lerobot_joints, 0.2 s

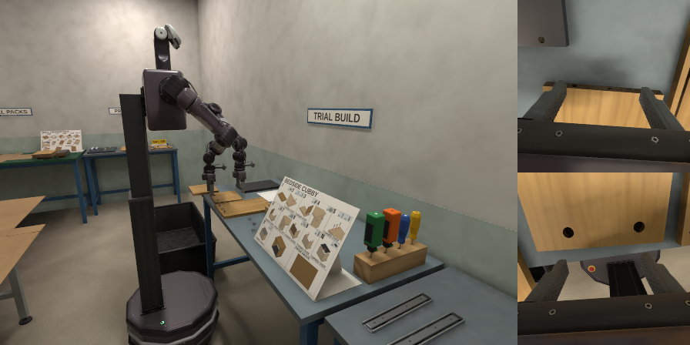R joints 47 2 -101 79 -69 -39 167, 271 63 58, -1 -1 -100, -6 -100 1, 90. L joints 72 7 -125 66 -49 -3 -30, 462 57 54, 1 0 -100, -7 -100 0, 90. Torso joints 926. Base. Camera -88 -1439 556, 40 88 -24, 91 -41 0
{"right_j1.pos": 47.5, "right_j2.pos": 2.3, "right_j3.pos": -100.8, "right_j4.pos": 79.4, "right_j5.pos": -69.0, "right_j6.pos": -38.9, "right_j7.pos": 167.1, "right_grip.pos": 82, "left_j1.pos": 72.4, "left_j2.pos": 7.2, "left_j3.pos": -124.8, "left_j4.pos": 66.4, "left_j5.pos": -49.4, "left_j6.pos": -3.4, "left_j7.pos": -30.3, "left_grip.pos": 82, "t1.pos": 925.7, "forward.pos": 0.0, "left.pos": 0.0, "turn_left.pos": 0.0}

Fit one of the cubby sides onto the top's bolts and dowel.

{"right_j1.pos": 45.9, "right_j2.pos": 1.3, "right_j3.pos": -99.8, "right_j4.pos": 78.2, "right_j5.pos": -69.2, "right_j6.pos": -40.3, "right_j7.pos": 166.8, "right_grip.pos": 82, "left_j1.pos": 72.5, "left_j2.pos": 7.3, "left_j3.pos": -124.8, "left_j4.pos": 66.4, "left_j5.pos": -49.5, "left_j6.pos": -3.1, "left_j7.pos": -30.4, "left_grip.pos": 82, "t1.pos": 925.0, "forward.pos": 0.0, "left.pos": -0.2, "turn_left.pos": 0.0}
